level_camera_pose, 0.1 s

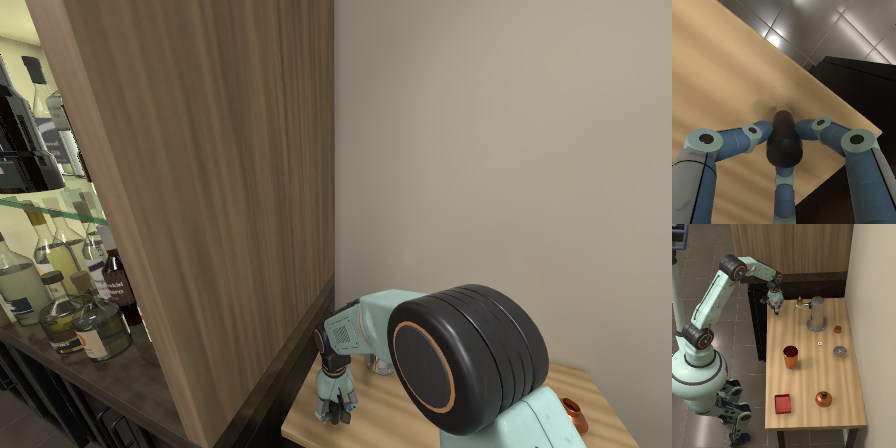R -4 662 389, 0 100 -1, -97 0 25, 24, tips 0 -20 145, 18 10 145, -16 10 145. Camera 727, 0 34 94, 100 0 0
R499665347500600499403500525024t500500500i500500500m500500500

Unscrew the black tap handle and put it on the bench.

R499666347500600500403500524009t500518490i478488487m521486486
